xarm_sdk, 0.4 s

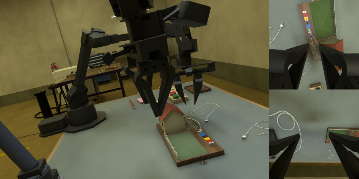R 264 -111 1007, 2 1 -100, 2 100 1, 66. L 420 90 911, -8 -9 -99, -92 38 4, 22. Camera 196 -403 1109, 14 96 -24, 96 -20 -22
right.set_servo_cartesian([264.2, -111.1, 1006.9, 179.6, 1.4, 179.0])
right.set_gripper_position(850)
left.set_servo_cartesian([419.7, 89.8, 910.9, 177.5, -6.3, -112.2])
left.set_gripper_position(286)

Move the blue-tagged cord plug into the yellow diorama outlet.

right.set_servo_cartesian([264.2, -111.1, 1006.8, 179.6, 1.4, 179.0])
left.set_servo_cartesian([427.7, 71.4, 879.6, 176.6, -6.7, -96.9])
